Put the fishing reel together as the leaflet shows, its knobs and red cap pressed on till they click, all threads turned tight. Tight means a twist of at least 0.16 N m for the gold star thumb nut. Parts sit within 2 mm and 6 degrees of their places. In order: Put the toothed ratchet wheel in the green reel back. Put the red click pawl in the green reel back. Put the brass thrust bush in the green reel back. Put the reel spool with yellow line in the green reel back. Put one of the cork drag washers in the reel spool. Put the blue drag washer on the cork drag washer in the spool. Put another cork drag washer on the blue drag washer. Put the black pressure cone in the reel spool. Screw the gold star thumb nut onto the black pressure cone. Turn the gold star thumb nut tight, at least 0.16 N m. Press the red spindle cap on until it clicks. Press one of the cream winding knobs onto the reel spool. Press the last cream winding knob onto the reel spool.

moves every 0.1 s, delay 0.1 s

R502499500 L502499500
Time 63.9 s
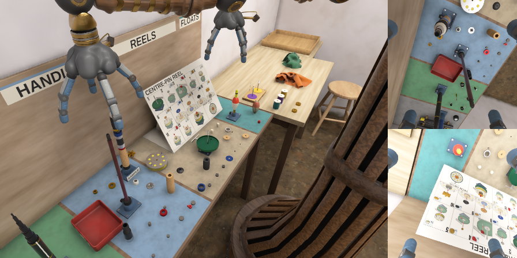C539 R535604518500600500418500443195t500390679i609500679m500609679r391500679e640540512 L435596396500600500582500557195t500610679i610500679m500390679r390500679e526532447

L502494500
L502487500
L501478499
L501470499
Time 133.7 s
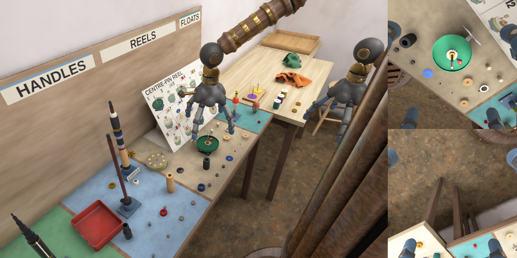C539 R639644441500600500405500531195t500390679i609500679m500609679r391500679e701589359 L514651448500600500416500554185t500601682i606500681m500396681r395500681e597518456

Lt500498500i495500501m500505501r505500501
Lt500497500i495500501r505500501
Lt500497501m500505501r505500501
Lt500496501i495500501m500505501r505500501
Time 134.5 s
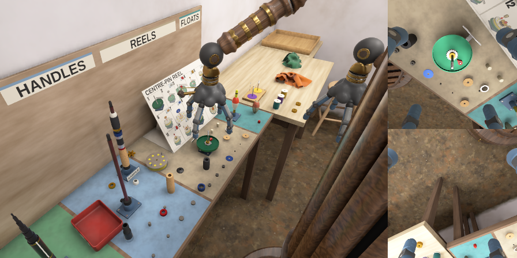C539 R639644441500600500405500531195t500390679i609500679m500609679r391500679e701589359 L513651448500600500417500555174t500596681i598500681m500402682r403500681e597518456

L471502482500509500500t500488499i491500499m500507498r508500499
L464505478500513500500t500489500i489500500m500510500r511500500
L466506478500515500500i489500500m500511500r511500500
L472505481501516500500i489500500m500512500r511500500
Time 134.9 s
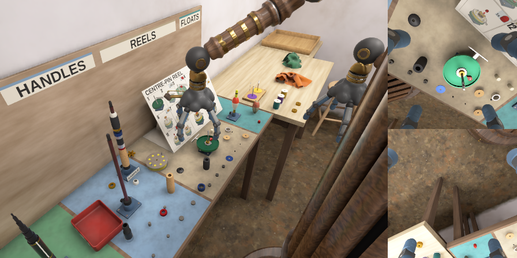C539 R639644441500600500405500531195t500390679i609500679m500609679r391500679e701589359 L500652440500600500426500568155t500584679i589500679m500410679r411500679e589527456

L475504483501517500500t500498500i489500500m500511500r511500500
L475502484500518501500t500496500i489500500m500511500r511500500
L470500485500517501500t500494500i489500500m500512500r511500500
L463500485501516500500t500493500i488500500m500512500r512500500
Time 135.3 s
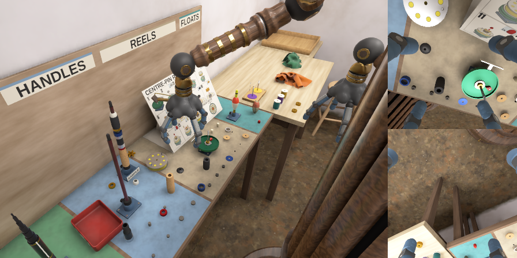C539 R639644441500600500405500531195t500390679i609500679m500609679r391500679e701589359 L489654433500600499447501585137t500580679i576500679m500424679r425500679e582540453

L456499487501515500500t500492500i488500500m500512500r512500500
L453498489500514500500t500492500i495500500m500505500r505500500
L458502490500511501500t500491500i495500500m500505500r505500500
L466508492501508501500i499500500m500501500r501500500
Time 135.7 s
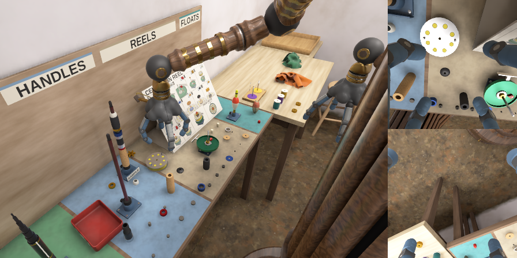C539 R638644441500600500405500531195t500390679i609500679m500609679r391500679e701589358 L469654428501600499467501594116t500571679i565500679m500435679r436500679e568551450

L477516495501505501500t500498499i493500499m500507499r507500499
L485524496501503501500t500498500i498500500m500502500r502500500
L493534497t500499500i499500500r501500500
L498538499t500495499i496500499m500504499r504500499
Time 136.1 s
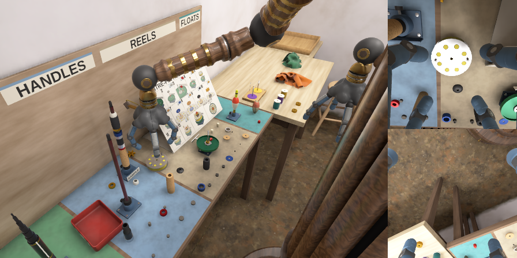C539 R639644441500600500405500531195t500390679i609500679m500609679r391500679e701589358 L460663426500600500474500597107t500566679i561500679m500439679r440500679e556558446

L500533499t500498500i501500500m499500500r499500500
L501524499i498500500m500502500r501500500
L501512499t500498501i502500501m500498501r497500501
L501503499t500498500i501500500r498500500
